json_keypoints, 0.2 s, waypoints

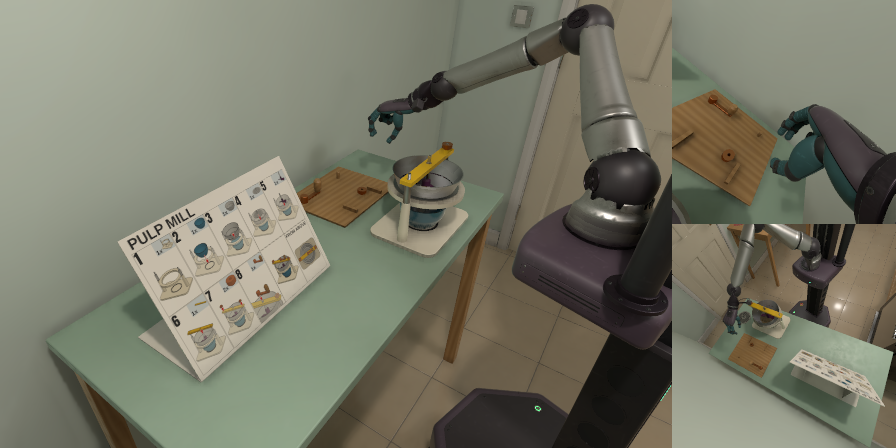R 723 -55 195, 25 9 -96, 89 37 26, 38, tips 15 20 124, 23 73 125, 6 73 125, -10 40 66, -22 39 59. Base. Camera -158 860 719, 64 -53 -56, -64 -77 1
{"arm": {"points": [693.3, -66.1, 310.3, 697.2, -65.6, 186.9, 748.6, -44.0, 202.2], "thumb": [14.7, 20.5, 124.2], "index": [23.5, 73.2, 125.4], "middle": [6.4, 73.3, 125.2], "ring": [-9.6, 40.3, 65.5], "little": [-21.7, 39.1, 59.2]}, "base": [0.0, 0.0, 0.000]}

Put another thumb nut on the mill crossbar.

{"arm": {"points": [723.5, -17.9, 259.1, 706.8, -27.1, 137.3, 757.7, -1.5, 141.8], "thumb": [14.8, 19.8, 124.3], "index": [23.5, 73.0, 125.4], "middle": [6.5, 73.2, 125.2], "ring": [-9.7, 39.9, 65.0], "little": [-21.5, 39.1, 58.7]}}
